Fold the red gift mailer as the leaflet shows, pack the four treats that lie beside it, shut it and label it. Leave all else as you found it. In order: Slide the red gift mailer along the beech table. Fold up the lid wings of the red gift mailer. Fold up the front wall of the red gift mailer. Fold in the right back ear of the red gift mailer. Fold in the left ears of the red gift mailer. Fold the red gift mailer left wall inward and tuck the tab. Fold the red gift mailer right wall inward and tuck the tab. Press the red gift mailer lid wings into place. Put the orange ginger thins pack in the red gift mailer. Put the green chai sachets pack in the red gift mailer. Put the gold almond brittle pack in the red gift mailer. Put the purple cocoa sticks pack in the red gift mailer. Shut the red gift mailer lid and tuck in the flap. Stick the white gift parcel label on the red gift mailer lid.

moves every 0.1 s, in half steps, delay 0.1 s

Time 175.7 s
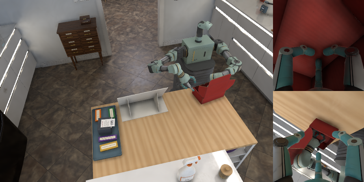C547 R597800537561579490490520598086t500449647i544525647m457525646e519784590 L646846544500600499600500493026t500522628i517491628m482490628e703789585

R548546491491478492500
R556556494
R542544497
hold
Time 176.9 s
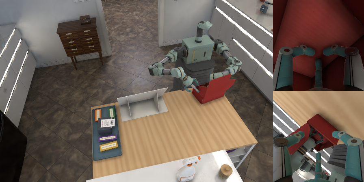C547 R606810540563577491475532591086t500449647i544525647m457525646e520790588 L646846544500600499600500493026t500522628i517491628m482490628e703789585

R517506526466480523500
R518506522465478525500
R519504517468476525500
R521504513468476525500
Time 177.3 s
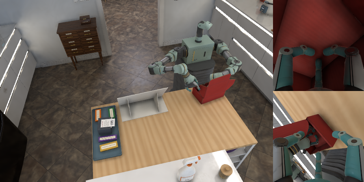C547 R608811544554582481460545580086t500449647i544525647m457525646e520787589 L646846544500600499600500493026t500522628i517491628m482490628e703789585

R522502506469476526500
R524500503469476526500
R524498500471474527500t500501500
R525496496472474529500e532468475
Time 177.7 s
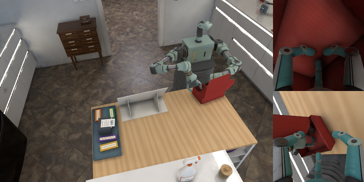C547 R611812545545585473443551564086t500449647i544525647m457525646e523784586 L646846544500600499600500493026t500522628i517491628m482490628e703789585

R528496490474474530500e541462472
R530494484474476530500
R533496481475480528500
R541496475478486525500t500499500
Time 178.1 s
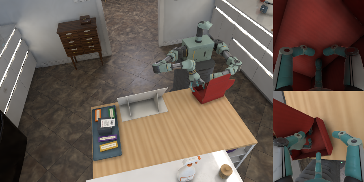C547 R615812543535587465426549547085t500450647i544525647m457525646e529779582 L646846544500600499600500493026t500522628i517491628m482490628e703789585

R544496472481494521500
R537496476487498515500t500498500
hold
hold
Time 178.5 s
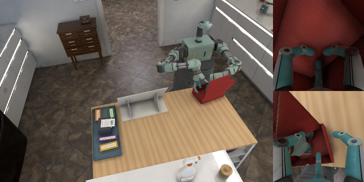C547 R621811538527587458419544539084t500451646i544525647m457525646e537774577 L646846544500600499600500493026t500522628i517491628m482490628e703789585

R503498500t500497500
hold
hold
hold
Rt500497500 L499516504497502513500
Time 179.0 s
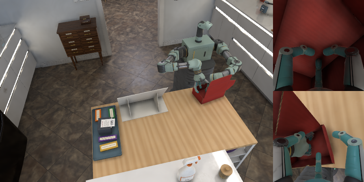C547 R622811538526587457419544539085t500450646i544525647m457525646e539773576 L646846544500600499600500493026t500522628i517491628m482490628e703789585

R504498498t500496501 L497514503493502523500
R511498491496498502500 L497514503493500523500
R519498482495498503500
R522498475492498506500 Lt500505505
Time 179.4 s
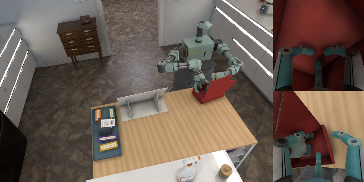C547 R622811538526586457419544538086t500449647i544525647m457525646e539773576 L645845544491600496599508492031t500523628i519490630m478488631e708792586

R521496470491500508500t500498500
R517496478
R506498490
R483500522507500493500
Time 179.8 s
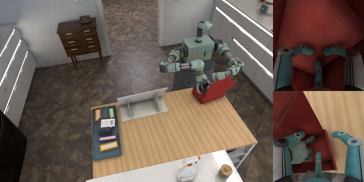C547 R625811533524585453417543536086t500449647i544525647m457525646e544772574 L645845544490599495599510493032t500523628i520490630m477487631e709793586

R460502548516500485500t500498499
R450502554521502479500
R452502543523506477500
R461502529521510476500
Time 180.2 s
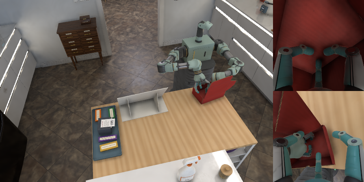C547 R621811539529586458420546539086t500448646i544525647m457525646e537774577 L645845544490599495599510493032t500523628i520489630m477487632e709793586

R467502522521514476500
R473502516521516479500
R478500510521518479500t500500501
R481500507521518479500
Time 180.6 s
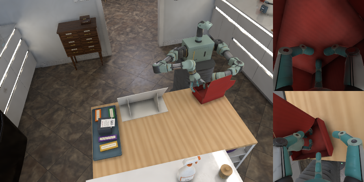C547 R615812543538586466429551549086t500448646i544525647m457525646e528780582 L645845544490599495599510493033t500524628i520489630m477487632e709793586

R483498504521518479500t500501500
R483498504521518479500t500501500
R485498505522518482500
R489498504515512486500
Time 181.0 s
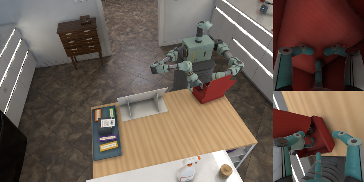C547 R612812544545585473441551563086t500449647i544525647m457525646e524783585 L645845544490599495599510493033t500524628i520489630m477487632e709793586

hold
hold
hold
R486500495500502500500t500504500i496498500m504498500 L500490503i504497503m499499501
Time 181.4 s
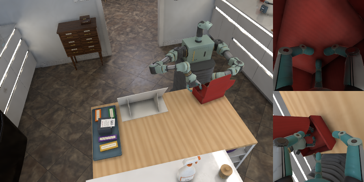C547 R610812545549584476448550569086t500449647i544525647m457525646e522785587 L645845544490599495599510493033t500524628i520489630m477487632e709793586

R468500491501504501500t500512494i489494494m511494493 L500458506t500508510i508494507m495497505
R467500495506516502500t500512494 L502416510t500518516i515491512m486492511
R478498507510528504500t500511491i489494490m511494489 L508378518t500522514i516490512m482489513
R493498520514538505500t500513490i489494490m510494491 L523364528500496500500t500519509i517490510m485491510
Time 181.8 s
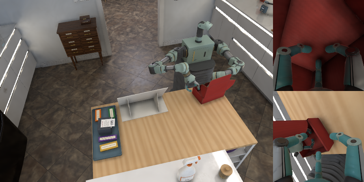C547 R606812543548584475450549571065t500459642i535520642m466520641e520785589 L645840544490599496599510493048t500532638i527484637m472484637e709789586

R500498524516542506500t500510495i497499500m503498500 L539370540501490499500m491495504
R501500523517544505500t500508498i490495498m509494498 L567398551504478496500t500505501m496498501
R501500523517544505500t500495502i498499497m502499498 L590428564505466494500t500501499
R500500521517544505500t500496498i500500495m500500496 L609454573506458490500
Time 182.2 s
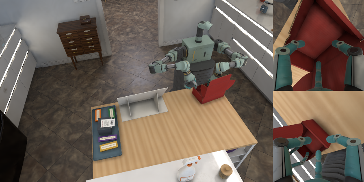C547 R605813546540588473466541585044t500472635i527516637m474515637e521783588 L650819550490599496600510498085t500551647i544475647m457475646e714775589

R503500524516544506500t500499497i501500497m499501498 L617466576506456490500
R501500523516544506500t500504497 L618472575505462491500
R501500523516544506500t500501500i498499499m502499499 L613472568501472493500
R503500521517544505500t500506498i490494495m511494495 L587476547493496499500
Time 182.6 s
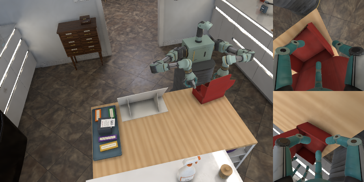C547 R605813549530591472489532594042t500470633i525514633m475514633e523781586 L669813561496600497598504522086t500550646i544474647m456475646e731770597

R503500521517546505500t500501500i499500500m500499500 L555478522485518505500
R501502523519546506500i502501501m498501501 L531484504479534508500
R500502521519544506500 L521484494478540510500e543522524
R500502521517544505500 L519486493477542511500
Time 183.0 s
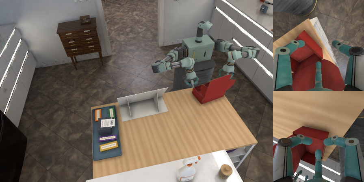C547 R605814553521595475513523597035t500472632i522513631m478512632e527779583 L680809567494599490598507518086t500550646i544474647m456475646e743770604

R500500521517544505500 L519484493477542511500
R500500521516544506500 L519484493475542510500
R501500523516544506500 L519484493475540510500
R500500521517544505500e525486487 L519484493474540512500
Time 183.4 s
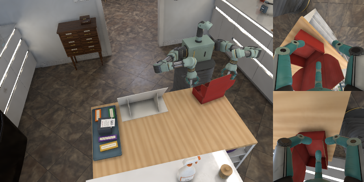C547 R604814556513597481537513592040t500472633i524514632m476514632e531777580 L683807565485597480599514492086t500550646i544474647m456475646e750774609

R501502520517544505500 L519486493475540513500
R501502520517544505500 L519484493477542511500
R500502521517544505500 L519484493477542511500
R501502523517544505500 L519484493477542511500
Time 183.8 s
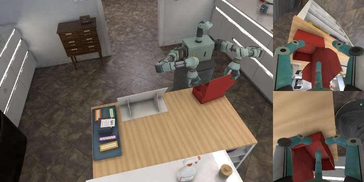C547 R604815559506599488559506581040t500472633i524514632m476514632e534775578 L686805563473592471593517467086t500550646i544474647m456475646e757778614

R510502522517544505500 L521484492475542513500
R544504520514538505500 L519486490477542511500
R580508518512530505500 L519484490475540510500
R613510511507518504500 L519484490475540510500
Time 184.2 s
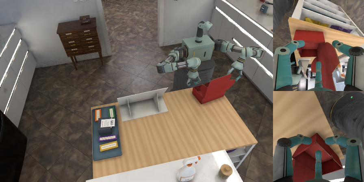C547 R606816563501600497577501564040t500472633i524514632m476514632e538775576 L689802561459585467581517443086t500550646i544474647m456475646e762783619

R628512501 L521486492475540513500
R621516471 L521484492475542513500
R605522441 L518486492475542513500
R580534416 L518484492475542510500
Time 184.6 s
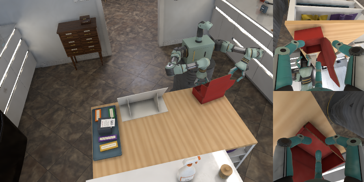C547 R625818563499600500582501558040t500472633i524514632m476514632e558775567 L692800559446578467564512424086t500550646i544474647m456475646e765788623

R557548409 L512488489477540511500
R532570430 L499498486478538510500
R514590459 L482514481481532510500
R502604486 L459534480486522507500
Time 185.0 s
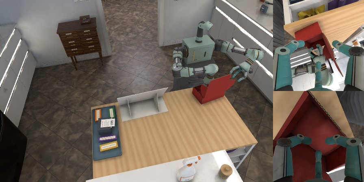C547 R637825549499600501582501557040t500472633i524514632m476514632e570778563 L694798557434569471544504410086t500550646i544474647m456475646e767792625

R497606497 L443546479492512503500
R496592502 L452540485
R496572502 L471522493
R497542503
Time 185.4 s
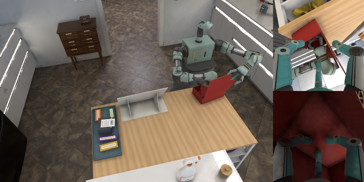C547 R638843547499600500582501558040t500472633i524514632m476514632e570790562 L687805554429566474534500406086t500550646i544474647m456475646e764798621

R497528503t500500501
Ri501501502
R496526502503500500500t500503501i498499501m502499501
Rt500505500i495498500m505497499
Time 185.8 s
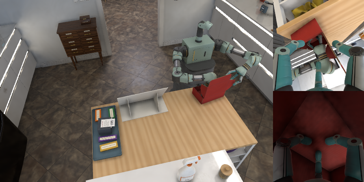C547 R638845547500600499582501557039t500472631i524514630m476514630e570792562 L686805554429566474534499406086t500550646i544474647m456475646e763798620

Rt500507499i492496498m508496498
Rm507496498
Rt500503501i496498500m503498500 L499498499
Rt500499503i500500502m499500502 L497498497
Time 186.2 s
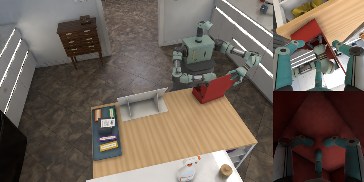C547 R638846546500600499582500557027t500477628i518511628m482511628e569792562 L686806554429566474534500406086t500550646i544474647m456475646e763799620

Rt500498504i502501504m497501503
Rt500497504i503502504m496502504 L497498497
Rt500496504i504502504m495503504
Ri505503504
Rt500495505i505503505m494503505
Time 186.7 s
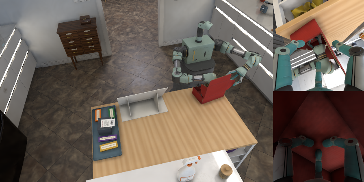C547 R638846547500600499582500557025t500478628i517510627m483510628e569793562 L686806553429566474534500406086t500550646i544474647m456475646e763798620

hold
Ri506503505 L495500512500498497500
Rm494504505 L489502530498494493500
Ri506504505 L482506548493488486500
L472508553489482477500
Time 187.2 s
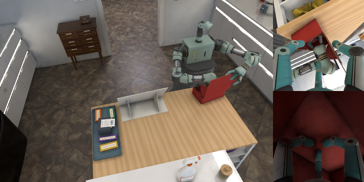C547 R638846547500600499582500557025t500478628i518510627m483510628e569793562 L685806555431567472536498407086t500551646i544474647m456475646e763798621

Rm493504505 L466510550481480470500
L460512542475484465500
L460512537475492462500t500499501
L459510531476502460500
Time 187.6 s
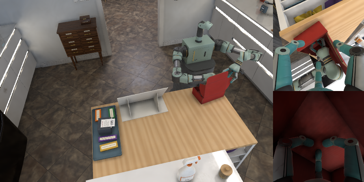C547 R638846547500600499582500557025t500478628i518510627m483510628e569793562 L681808563447574458544482412087t500553646i544474647m456475646e765795623

L462510525480510459500
L464508519485518457500t500496500
L467508513486522456500t500496500
L468506506487524457500
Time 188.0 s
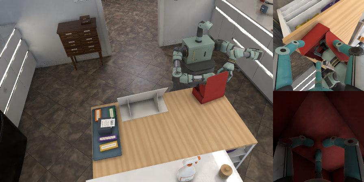C547 R638846547500600499582500557026t500478628i518510628m483510628e569793562 L676810567463579452533463413087t500552647i544474647m456475646e761787617

L469506502489524458500t500496500
L473504497490526457500t500497499
L474502493492526458500
L477500490493528457500
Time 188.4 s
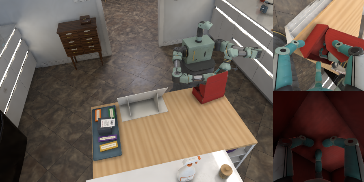C547 R638846547500600499582500557026t500478628i518510628m483510628e569793562 L672812567476583450511452413085t500550647i544474647m456475646e754777611

L479500484495528458500
L482498478496528456500
L484496473497528458500t500501500
L485494471497528458500
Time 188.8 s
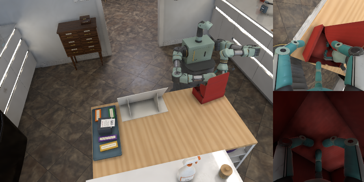C547 R638846547500600499582500557026t500478628i518510628m483510628e569793562 L669812565489586450486449415084t500548646i544474647m456475646e745768607

L485494466499522462500t500503501
L483496453499514465500
L484496443498506469500t500504501
L489496434498502472500
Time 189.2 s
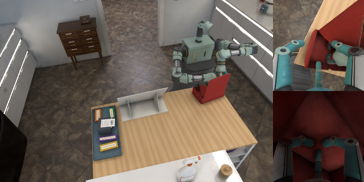C547 R638846547500600499582500557026t500478628i518510628m483510628e569793562 L667811558502587450465454418085t500549647i544474647m456475646e735760603

L495496439499500477500t500504500
L500496455498500485500
L502498486498500496500
L501498520499500507500
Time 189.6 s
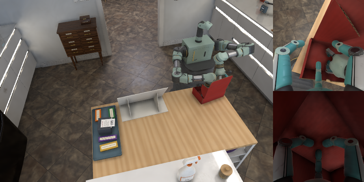C547 R638846546500600499582500557026t500478628i517510628m482510628e569793562 L666811549512586450460458419086t500550647i544474647m456475646e726756600

L503500548500498518500t500503500
L505502563502496528500
L510504567501492535500
L515504561502486540500
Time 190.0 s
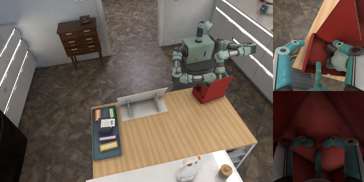C547 R638846546500600499582500558026t500478628i517510628m482510628e569793562 L667811556504586450465454418087t500552647i544474647m456475646e731757601

L516504551503480542500
L518502537505476542500
L516502527505476542500
L514500520505474542500t500499500
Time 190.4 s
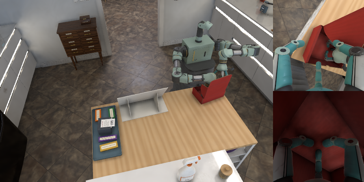C547 R638846546500600499582500557026t500478628i517510628m482510628e569793562 L669812565489586450486449415087t500553647i544474647m456475646e743766605

L512500516505478534500
L508498509503486521500
Lt500499500
hold
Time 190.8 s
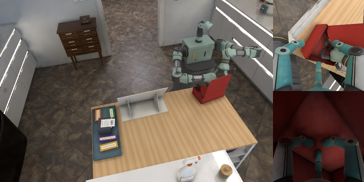C547 R638846547500600499582500557026t500478628i518510628m482510628e569793562 L671812567479584450505450413087t500552647i544474647m456475646e750774609

hold
R499504504 L519498509
R499484504 L539496513501504499500
R500454506 L555490516504518493500
R500424506 L555482514506532487500
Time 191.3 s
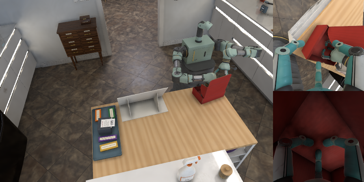C547 R638845547500600500582500558030t500476630i520511630m480511630e569792562 L673812568479584450505450413086t500551647i544474647m456475646e753774611

R502400507t500498501i502501501 L550474512509540484500
R502392507 L549470511509544481500
R503408505t500499500 L540476509509538484500
R502442504 L524484506
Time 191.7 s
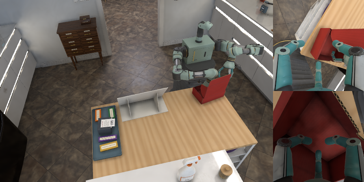C547 R638832547500600500582500557039t500472633i524514632m476514633e570783563 L682809570477588459484454412086t500551647i544474647m456475646e759773619

R500474503
hold
L499498501
hold
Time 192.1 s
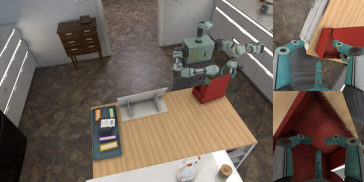C547 R638825547500600500582500557039t500472633i524514633m476514633e571778563 L685807570476590463473458414086t500551647i544474647m456475646e761771621

R497490503 L502496504501504499500
R498468506 L512490505502514494500
R495446512 L523484510504524490500
R489434530 L532478518506534487500
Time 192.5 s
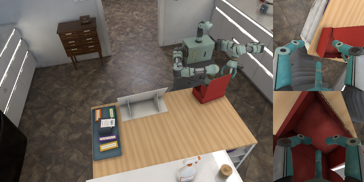C547 R638822548500600500582500557039t500472633i524514633m476514633e571777563 L686807571476591465469459414086t500551647i544474647m456475646e761771621

R482438554500502500500 L535476523509540484500
R474452578500506500500 L533476532509544481500
R467468588500508500500 L532476536510544480500
R460476593500508500500 L528476541510546480500
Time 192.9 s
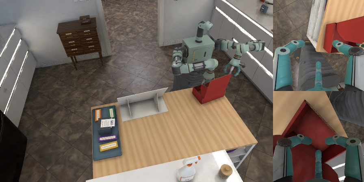C547 R635813556500600500583500556039t500472633i524514633m476514633e568771565 L692804575478594474447466422086t500551647i544474647m456475646e762767625

R453478589500510500500 L528476541512546481500
R443476583500514500500 L527478542510546482500
R431474572501520501500 L527478545510544482500
R421474559501524501500 L529478552509544481500
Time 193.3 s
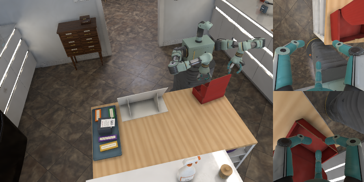C547 R628809571500600499586500551039t500472633i524514633m476514633e562770567 L697800582483597485425478438086t500551647i544474647m456475646e763762628

R412472548503528500500 L528478565510544480500
R407470538501530499500 L531480586510544480500
R404470536500532500500 L532480606510546480500
R404470533500532500500 L533482623512546481500
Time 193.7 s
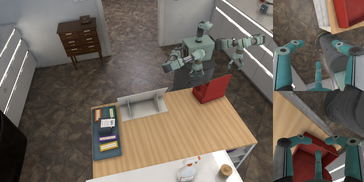C547 R613805578501600500593500536039t500472633i524514633m476514633e549770571 L703797593491599494410490458086t500551647i544474647m456475646e764757633

R414472531501528501500 L530484620510540482500
R442480521501520501500 L521490585508526488500
hold
hold
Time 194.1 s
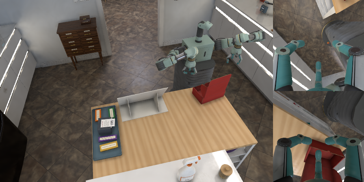C547 R600801583500600500598500522039t500472633i524514633m476514633e536769579 L707795611500600499403500478086t500551647i544474647m456475646e767754643

hold
hold
hold
hold
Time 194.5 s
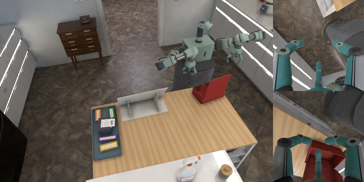C547 R600801582500600500598500521039t500472633i524514633m476514633e535769579 L708795611500600500402500478086t500551647i544474647m456475646e767754644

R499498504 L499496504
R498498506 L498496506
hold
hold
